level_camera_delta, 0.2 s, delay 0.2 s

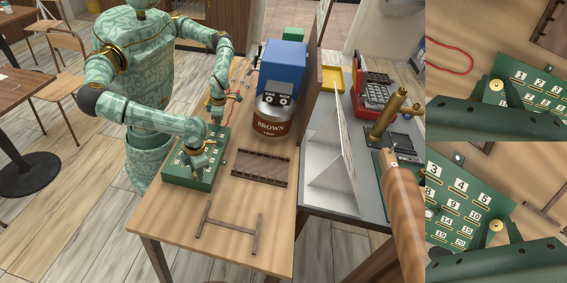R -54 694 554, 1 100 -1, 47 -2 -88, 37. L 26 696 823, 1 100 -2, -12 -2 -99, 37. Base. Camera 769, 0 69 72, 100 0 0

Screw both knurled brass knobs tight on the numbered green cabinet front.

R500500500499401501500 L499501500498399501500 B500500500
